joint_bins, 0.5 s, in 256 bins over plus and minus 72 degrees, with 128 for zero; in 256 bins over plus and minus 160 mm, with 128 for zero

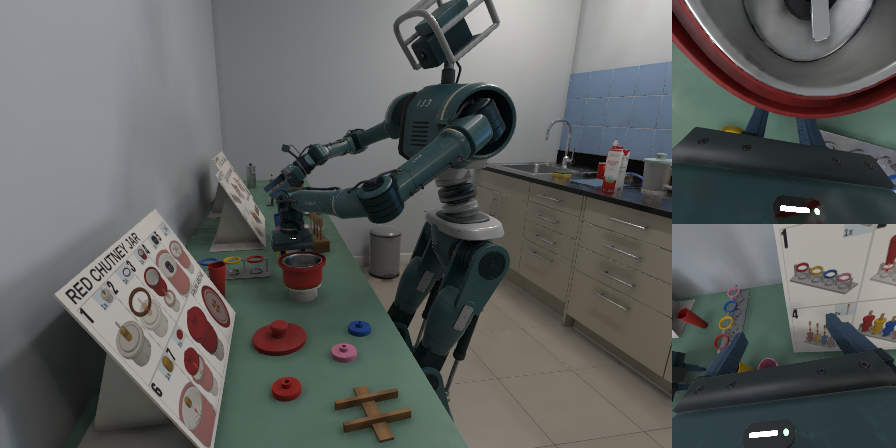R joints 50 63 -67 120 21 -53 -116, 535 -239 204, 81 13 -57, 14 -99 -1, 110. L joints 58 17 -78 74 60 -83 -29, 487 60 28, 0 0 -100, 100 9 0, 36. Torso joints 444. Base. Camera 557 1110 463, -18 -95 -27, -98 18 0

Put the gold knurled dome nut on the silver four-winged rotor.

128 128 128 128 128 128 128 254 127 128 128 126 127 130 127 84 128 128 128 128
